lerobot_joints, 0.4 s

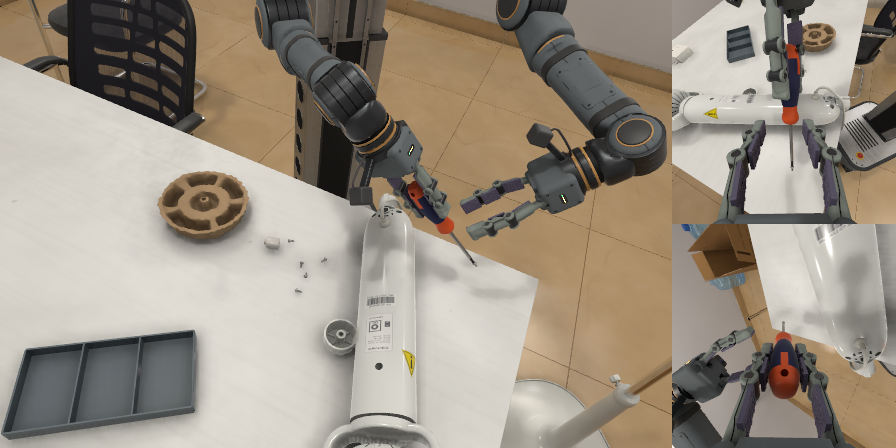R joints 4 -2 100 35 -85 -127, 509 -72 192, 28 59 -75, -67 -44 -59, 30. L joints 37 -6 49 44 -97 71, 544 -5 187, -22 -73 -65, -93 36 -10, 50. Torso joints 847. Camera 916 -405 683, -61 27 -74, 32 95 9
{"right_j1.pos": 4.3, "right_j2.pos": -1.9, "right_j3.pos": 99.9, "right_j4.pos": 34.8, "right_j5.pos": -85.2, "right_j6.pos": -127.3, "right_grip.pos": 28, "left_j1.pos": 36.7, "left_j2.pos": -6.0, "left_j3.pos": 49.0, "left_j4.pos": 43.6, "left_j5.pos": -96.6, "left_j6.pos": 70.8, "left_grip.pos": 47, "t1.pos": 847.5}

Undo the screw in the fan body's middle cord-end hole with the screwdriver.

{"right_j1.pos": 4.1, "right_j2.pos": -2.3, "right_j3.pos": 99.3, "right_j4.pos": 34.7, "right_j5.pos": -83.6, "right_j6.pos": -126.4, "right_grip.pos": 1, "left_j1.pos": 38.1, "left_j2.pos": -8.2, "left_j3.pos": 43.9, "left_j4.pos": 40.7, "left_j5.pos": -95.4, "left_j6.pos": 70.8, "left_grip.pos": 47, "t1.pos": 847.5}
